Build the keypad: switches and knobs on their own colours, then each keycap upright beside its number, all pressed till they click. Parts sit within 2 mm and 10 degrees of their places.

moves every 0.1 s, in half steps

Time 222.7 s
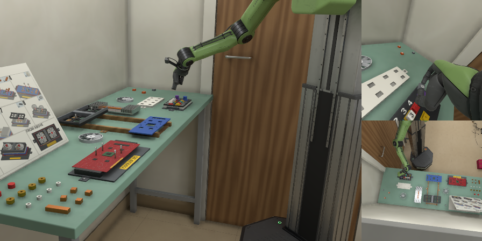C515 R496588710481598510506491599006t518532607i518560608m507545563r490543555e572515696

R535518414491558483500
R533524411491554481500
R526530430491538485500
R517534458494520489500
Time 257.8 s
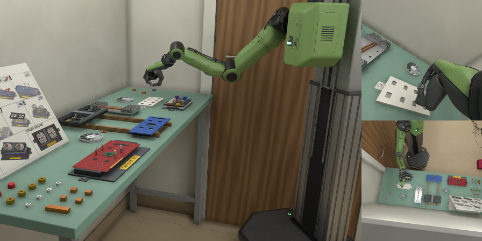C515 R470583708491599511412487546005t518532607i518560608m507545563r490542556e565563708

R580508445505484503500
R590514437501480504500
R592520435499480504500
R586530438494480503500
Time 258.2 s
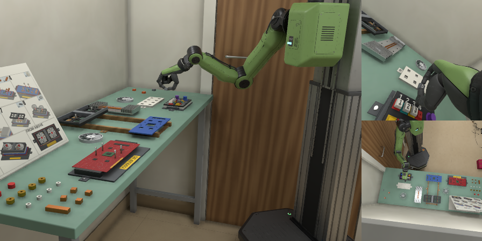C515 R486585698486598512408483535005t518532607i518560608m507545563r490542556e581571711

R575540444492482501500
R550544461492488499500
R527540479494494499500
R510524490
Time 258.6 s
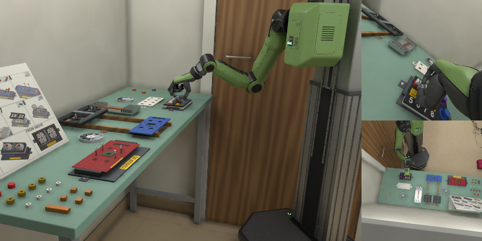C515 R500594688484599506405483526005t518532607i518560608m507545563r490542556e594576712

hold
hold
hold
R500508498498500500500
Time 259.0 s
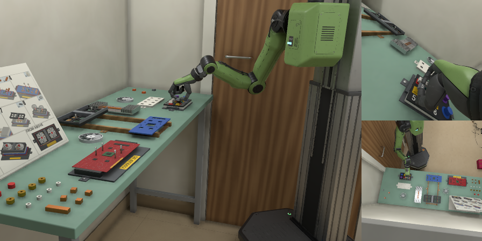C515 R501595687484599505405483525005t518532607i518560608m507545563r490542556e594576711

R498514498
R498512498498500500500
R500508498
hold
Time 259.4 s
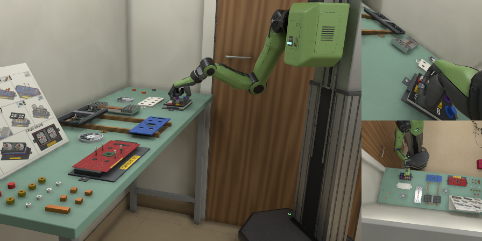C515 R501598687484599503405484526005t518532607i518560608m507545563r490542556e595577711

R500504500
hold
R500502500
hold
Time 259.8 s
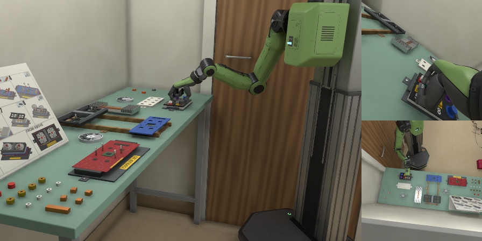C515 R500598687484599503405484526005t518532607i518560608m507545563r490542556e595577711

hold
Rt500503498i501496498
Rt500499500i500499500
Rt500498500i500502500
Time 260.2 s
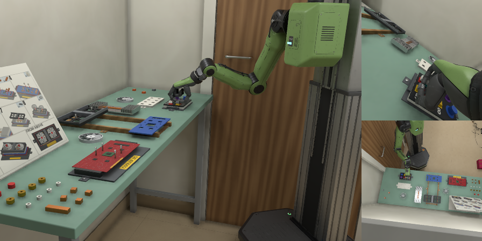C515 R500598687484599503405484526006t518532607i518560608m507545563r490542556e595577711

Rt500497500i499503500
Rt500497500i499504500
Ri500503500m500499504r500499503
R500500500m500500506r500499505
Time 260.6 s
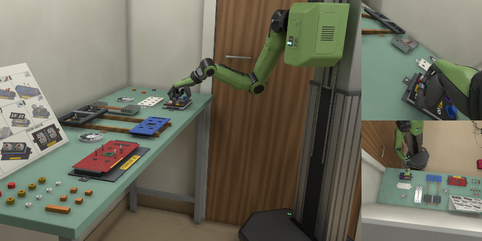C515 R500598687484599503405484526011t518528607i518564608m507544565r490542558e595577711

Rm500500506r500499505
Rt500501500m500500506r500499505
Rm500499505r500499505
hold
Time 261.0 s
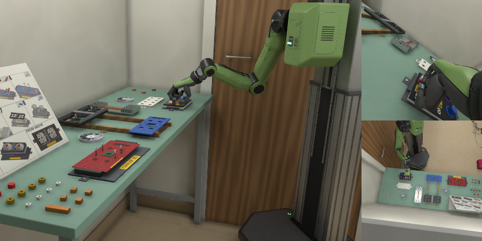C515 R500598687484599503405484526010t518529607i518565608m507544573r490540565e596577711

hold
R500492500
R500484500502500500500t500504500i500495500m500500501
R500484498t499505500
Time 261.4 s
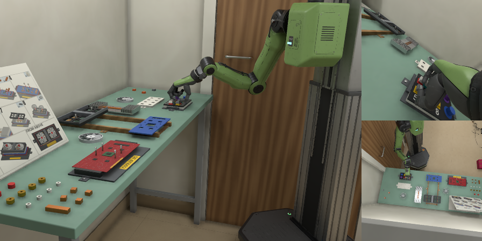C515 R500596687484599504405483526007t518531607i518562608m507543574r490540566e595577711

R500490498i500495500
R500496500500502500500t500502500
R500500500498504498500t500502500
Rt500498499i500498499
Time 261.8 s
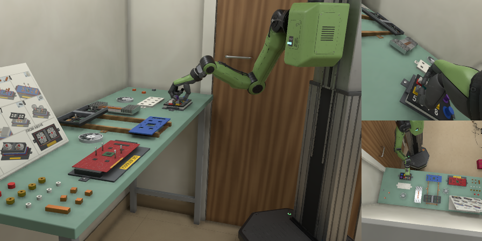C515 R500596687485599504405484527001t517535607i518559608m507543574r490540566e594577711

Rt501501498i501496498m500500498r500500499
Rt500499499i500499499m499500500r500500501
Rt500502499i500498499m500500499r500500499
Rt500503501i500496501m500500501r500500501
Rt500504501i500496501
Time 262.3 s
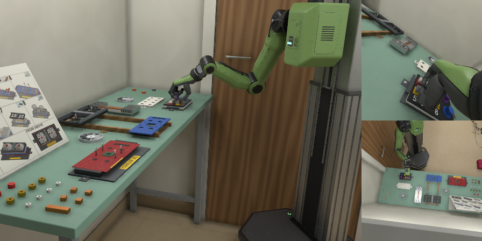C515 R500596687485599504405484527000t518535605i519555607m507543573r490540566e594577711

Ri501496501
Rt500503501
Rt500503500
Rt500504500
